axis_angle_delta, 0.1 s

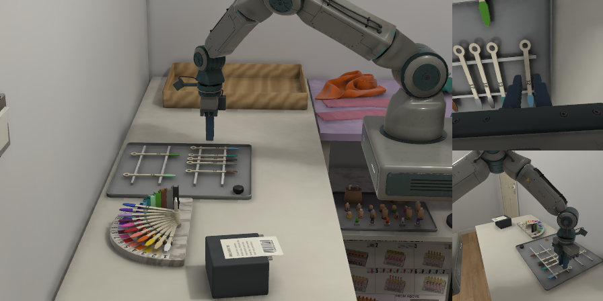R 584 -182 56, 0 0 -100, 2 -100 0, 17. Base. Camera 433 1792 806, 5 -93 -37, -100 -5 0

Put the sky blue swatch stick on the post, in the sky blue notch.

position: 0.0 0.0 -0.3; rotation: -0.30 -0.03 0.95 0.2
base: 0.0 0.0 0.0
